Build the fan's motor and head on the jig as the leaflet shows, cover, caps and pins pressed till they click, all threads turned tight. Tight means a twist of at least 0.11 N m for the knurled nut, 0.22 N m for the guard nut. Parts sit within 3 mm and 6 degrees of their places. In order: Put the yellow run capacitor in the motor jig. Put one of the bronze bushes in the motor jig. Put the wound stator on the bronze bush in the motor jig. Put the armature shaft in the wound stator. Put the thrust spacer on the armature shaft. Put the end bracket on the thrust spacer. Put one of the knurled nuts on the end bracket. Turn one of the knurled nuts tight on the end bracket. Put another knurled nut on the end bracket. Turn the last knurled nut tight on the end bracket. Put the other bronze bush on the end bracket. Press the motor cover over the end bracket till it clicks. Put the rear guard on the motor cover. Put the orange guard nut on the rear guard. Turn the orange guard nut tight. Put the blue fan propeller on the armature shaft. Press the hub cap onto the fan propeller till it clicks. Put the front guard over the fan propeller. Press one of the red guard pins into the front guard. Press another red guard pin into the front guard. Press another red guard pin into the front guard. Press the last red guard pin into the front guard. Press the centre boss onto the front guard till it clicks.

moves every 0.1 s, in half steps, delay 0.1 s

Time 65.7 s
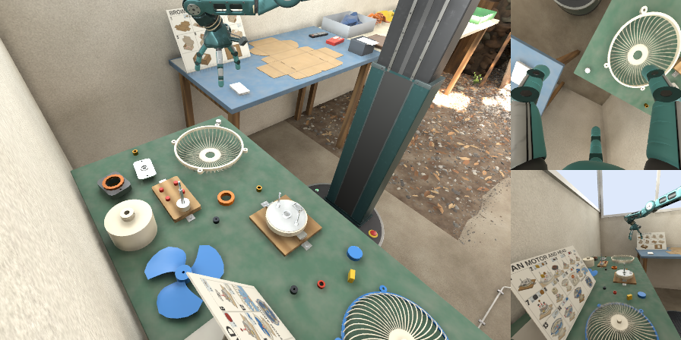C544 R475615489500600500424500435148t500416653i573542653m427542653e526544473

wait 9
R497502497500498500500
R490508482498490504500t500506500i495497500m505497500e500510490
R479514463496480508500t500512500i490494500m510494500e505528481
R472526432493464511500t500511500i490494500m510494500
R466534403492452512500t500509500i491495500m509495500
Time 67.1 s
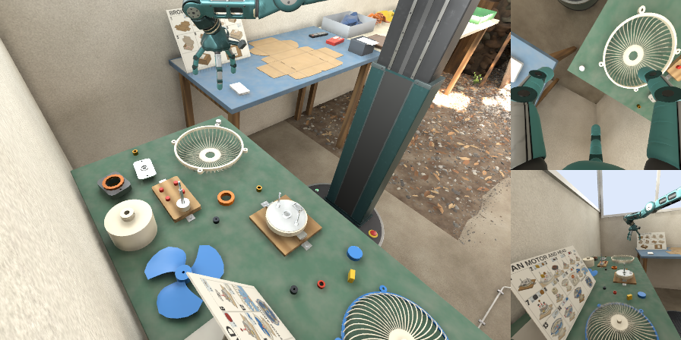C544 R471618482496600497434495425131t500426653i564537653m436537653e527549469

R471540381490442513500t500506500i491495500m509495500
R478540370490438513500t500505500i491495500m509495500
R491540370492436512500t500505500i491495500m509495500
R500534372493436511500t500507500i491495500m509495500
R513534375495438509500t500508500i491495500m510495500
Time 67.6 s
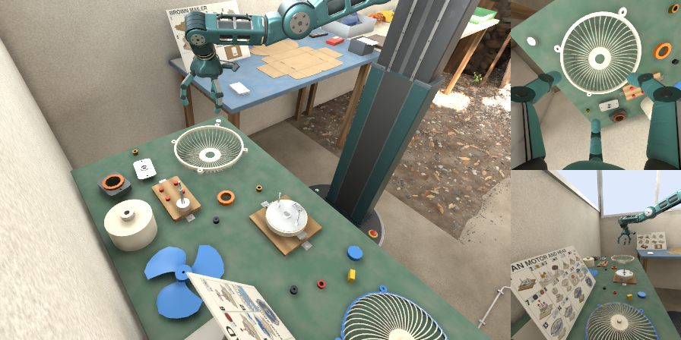C544 R467628449491598485484484403105t500435653i551530653m449530653e534562453

R523532377496438508500t500508500i490494500m510494500
R534530381498438507500t500508500i490494500m510494500
R542526387498440507500t500508500i490494500m510494500
R551526393499440506500t500508500i490494500m510494500
R559524399502440506500t500508500i489494500m511494500
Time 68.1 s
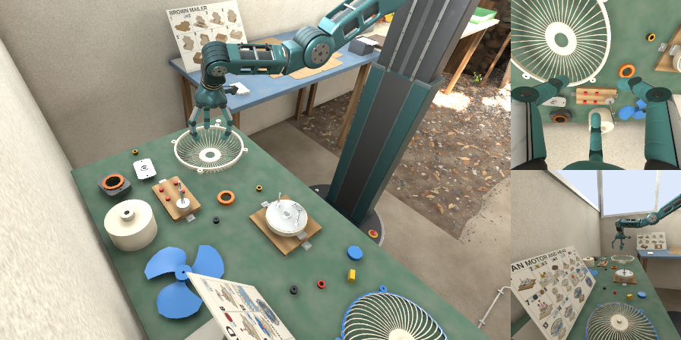C544 R476635419495598480539483409075t500448653i537521653m463521653e547575441

R565522407504442505500t500511500i490494500m510494500
R571520413505442506500t500512500i495497500m505497500
R577520420507442505500t500512500i496498500m503498500
R582518429507444505500t500502499i497498499m503498499
R584516438507446505500t500510497i485491494m515491494
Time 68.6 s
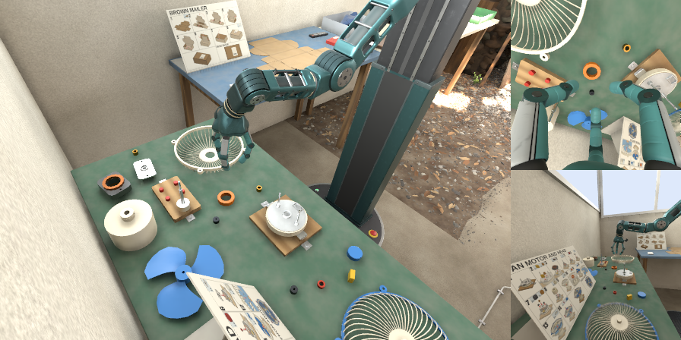C544 R495640397500599484580491440050t500463653i527516653m472516653e563587435

R589514444509446505500t500503500i500500499m501500500
R591512453511446504500t500504501i503502501
R590510461512446505500t500501501
R588508471512450505500
R580506480511458504500
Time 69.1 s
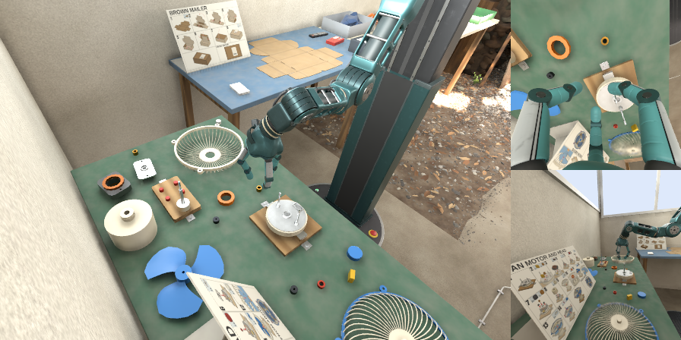C544 R519643386500600495599499483046t500468652i527516652m474515653e579596435

R563504492508468501500
R544504497507480499500
R523502499504490499500
hold
hold
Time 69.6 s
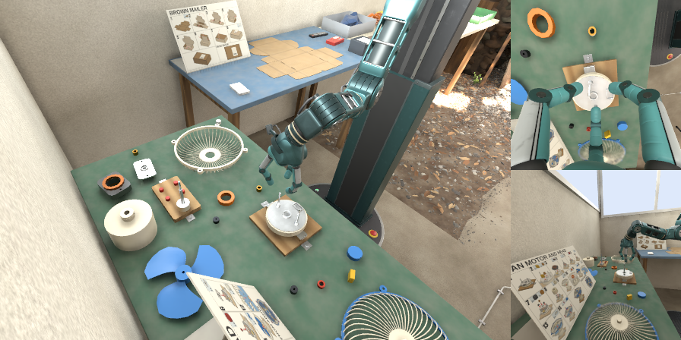C544 R529644385499600500600500500046t500468652i527516653m473515653e586599437

hold
B504500500
B515500500
B532500500
B546500500
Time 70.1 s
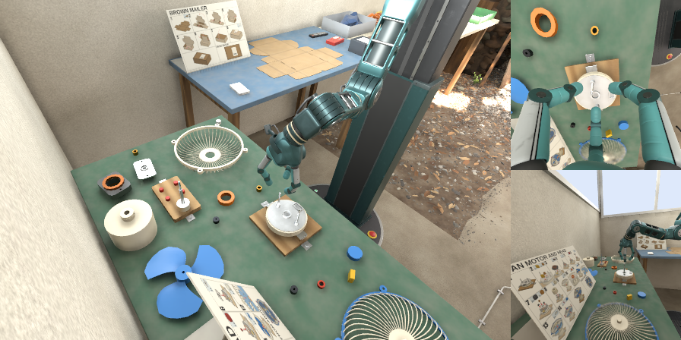C544 R525643382499600500600501500046t500468652i527516653m473515653e581599433

B555500501
R492508494 B557500501
B553500501
B542500500
B526500500
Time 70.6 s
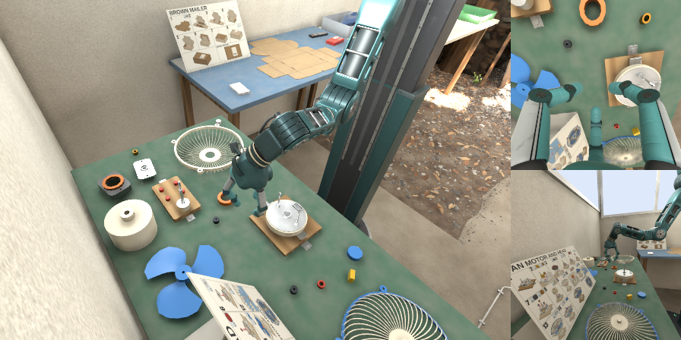C544 R503645363500600500600500500046t500468652i527516653m473515653e561599415

hold
hold
hold
hold
hold
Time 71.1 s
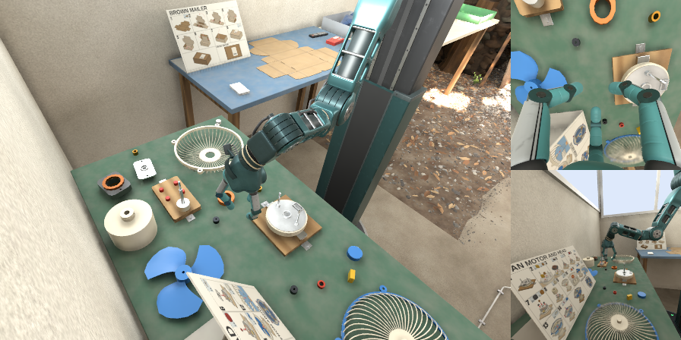C544 R503644363500600500600500500046t500468652i527516653m473515653e559599414

hold
hold
hold
hold
hold
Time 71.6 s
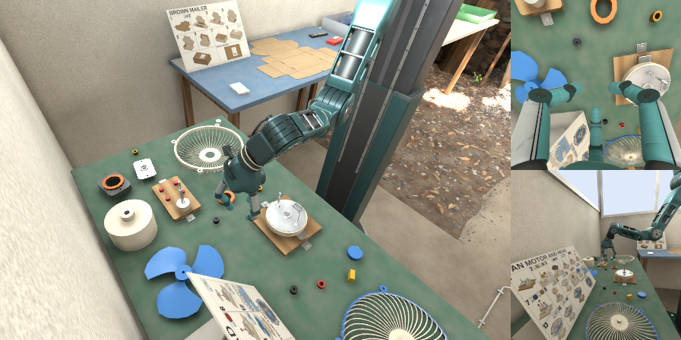C544 R502644362500600500600500500046t500468652i527516653m473515653e559599414

R522508489500488500500
R550516476500474500500
R581526463500458500500
R602530454500448500500
R614534449500442500500
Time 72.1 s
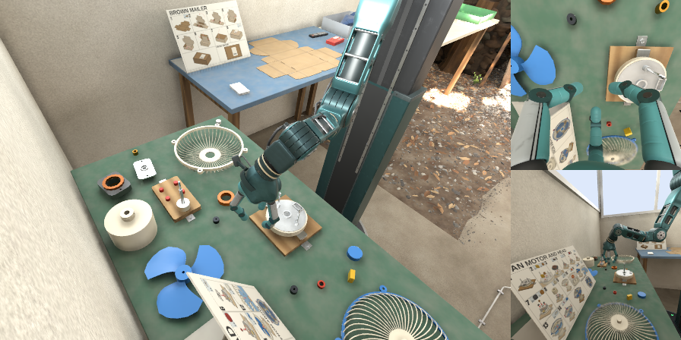C544 R520649354499600500595500532046t500468652i527516653m473515653e566602417

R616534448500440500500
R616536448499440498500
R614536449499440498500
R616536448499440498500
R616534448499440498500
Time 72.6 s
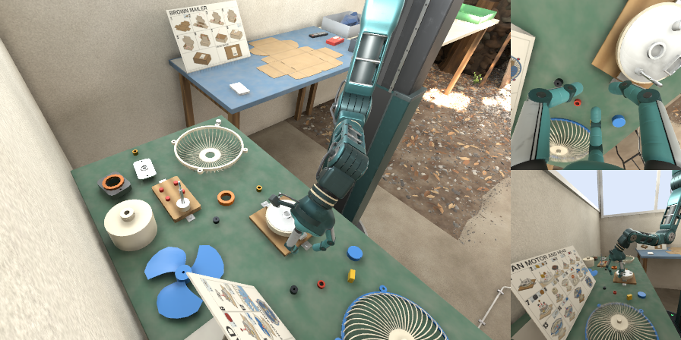C544 R547658342499600500569500573046t500468652i527516653m473515653e576604419

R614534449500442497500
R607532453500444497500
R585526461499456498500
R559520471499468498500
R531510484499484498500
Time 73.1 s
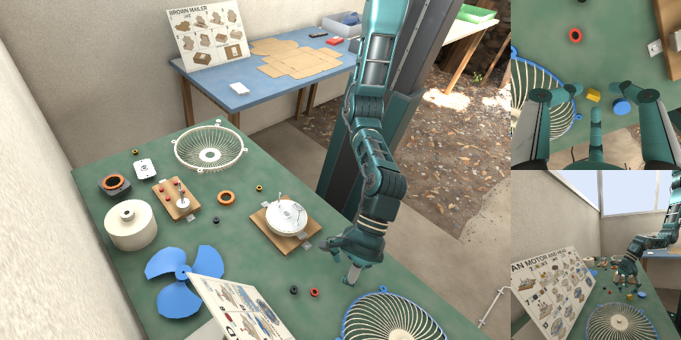C544 R573666331500600501530499595046t500468652i527516653m473515653e581603414

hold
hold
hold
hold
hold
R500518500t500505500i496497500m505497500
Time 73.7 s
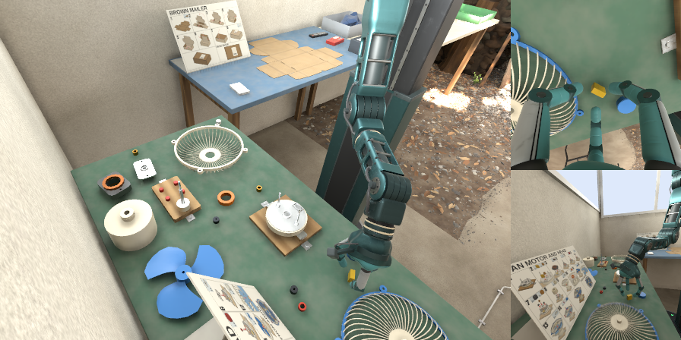C544 R573666331500600500530500596046t500468652i527516653m473515653e581603414

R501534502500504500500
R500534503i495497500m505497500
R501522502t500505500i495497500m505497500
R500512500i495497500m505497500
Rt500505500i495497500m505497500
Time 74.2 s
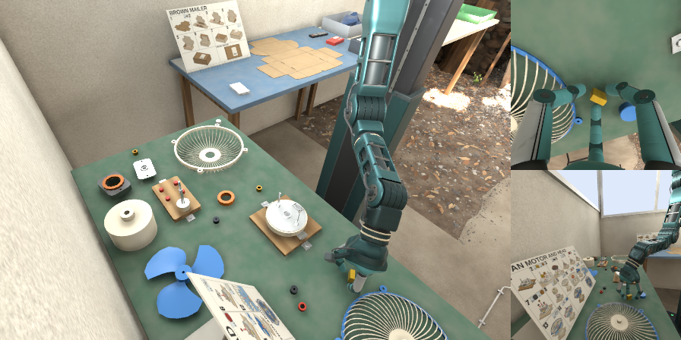C544 R573672331500600500531500595032t500475652i521512653m479512653e581602413

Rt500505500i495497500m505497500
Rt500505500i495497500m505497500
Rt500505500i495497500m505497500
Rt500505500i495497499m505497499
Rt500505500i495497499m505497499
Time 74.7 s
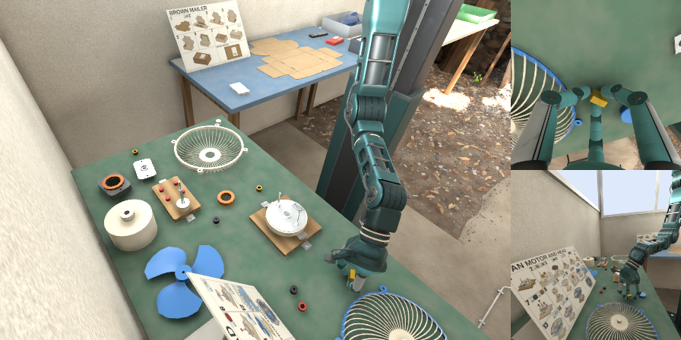C544 R573672331500600500531500595017t500482652i514508653m486508653e581602413

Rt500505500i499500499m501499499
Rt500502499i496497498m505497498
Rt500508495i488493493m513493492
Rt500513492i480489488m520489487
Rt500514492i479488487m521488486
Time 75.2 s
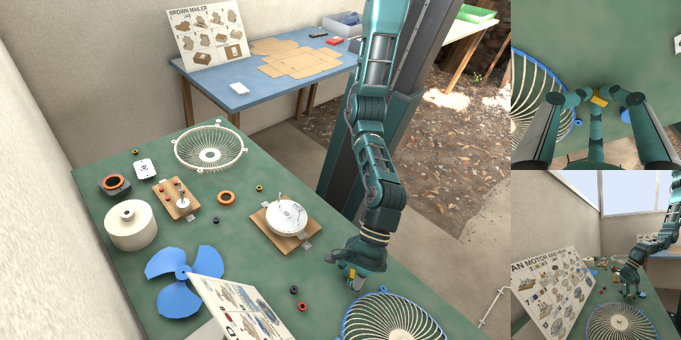C544 R573672331500600500531500595011t500486651i513507652m489507652e581602413

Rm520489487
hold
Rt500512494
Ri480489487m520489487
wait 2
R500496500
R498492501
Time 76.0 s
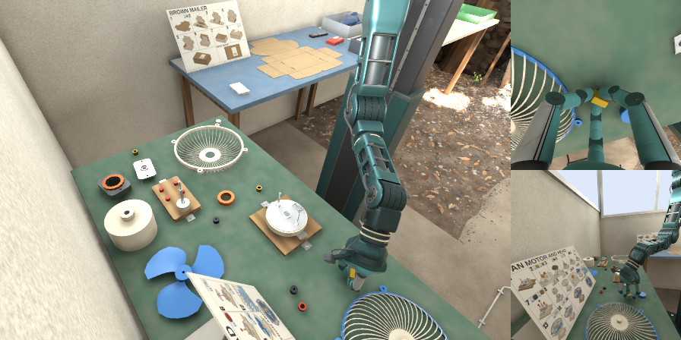C544 R573672331500600500531500595009t500487651i512507652m489506652e581602413

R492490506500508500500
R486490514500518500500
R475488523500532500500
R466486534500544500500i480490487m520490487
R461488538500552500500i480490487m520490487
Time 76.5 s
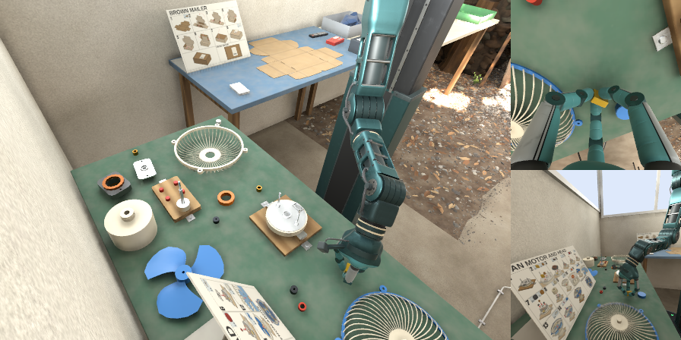C544 R568669336500600500550500586009t500487651i512507652m489506652e581604417

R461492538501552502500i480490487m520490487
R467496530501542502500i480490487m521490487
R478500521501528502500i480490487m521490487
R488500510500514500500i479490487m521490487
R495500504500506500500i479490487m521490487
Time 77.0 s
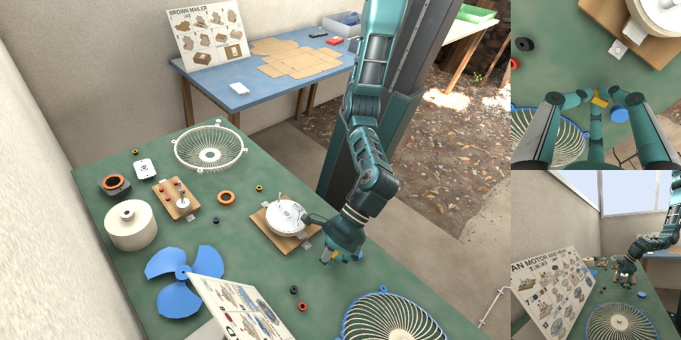C544 R561668342500600500575500566009t500487651i512507652m489506652e580605420

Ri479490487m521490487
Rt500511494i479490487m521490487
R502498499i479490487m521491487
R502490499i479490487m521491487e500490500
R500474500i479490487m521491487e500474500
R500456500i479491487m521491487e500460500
